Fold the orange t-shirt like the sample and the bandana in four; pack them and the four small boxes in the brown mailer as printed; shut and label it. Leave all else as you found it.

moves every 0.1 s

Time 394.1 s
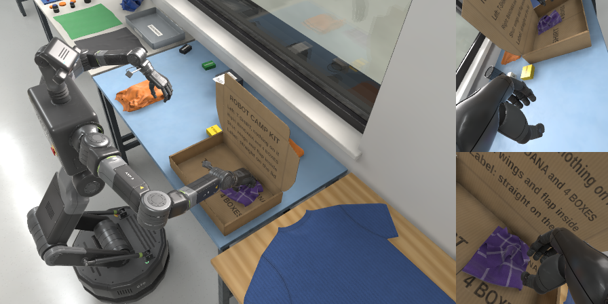C547 R516823499511599510571485569030t515524624i521569625m504570625r487570622l472572609e445753422 L419805620500600501409500542043t514482625i521424625m504424625r487423622l473421609e324773649

hold
R498498503500497500500
R496499505500494499500t500499500i500501500m500501500r500501500l500501500
R495499507499490498500
R494500508498487497500t500498500i500502500r500502500l500501500
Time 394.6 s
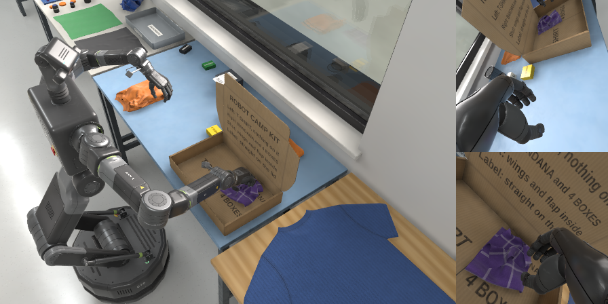C547 R515823501512599510565485575031t515524624i521570625m504570625r487570622l472573609e445753422 L419805620500600501409500542043t514482625i521424625m504424625r487423622l473421609e324773649

R494499509498484496500m500501500
R494499509498483496500t500498500i500502500m500501500r500502500l500502500
R494499509497483496500m500501500
R493500509497482496500t500498500m500502500r500502500
R493501508498482496500i500501500r500501500
